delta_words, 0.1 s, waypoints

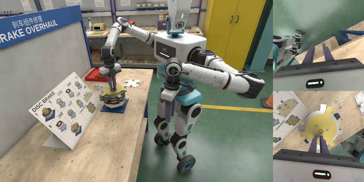R -187 548 893, 0 100 -1, 86 0 52, 12. L 132 519 569, 0 100 0, -52 0 -85, 36. Base. Camera 707, -3 54 84, 100 6 0

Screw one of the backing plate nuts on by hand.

R up 1 cw 4 open 8 L right 0 tipaway 0 B500500500
